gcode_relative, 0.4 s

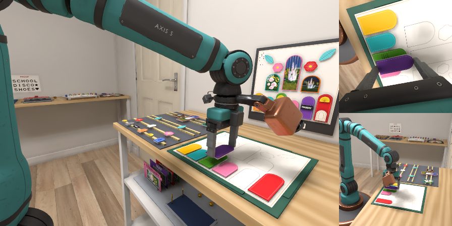R 345 -479 46, 0 0 -100, 82 -57 0, 95. Base. Camera -111 -457 249, 93 29 -23, 30 -96 1

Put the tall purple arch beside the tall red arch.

G91 G1 X-42.9 Y-41.5 Z-8.3 A0.0 B0.0 C0.0 S90.0
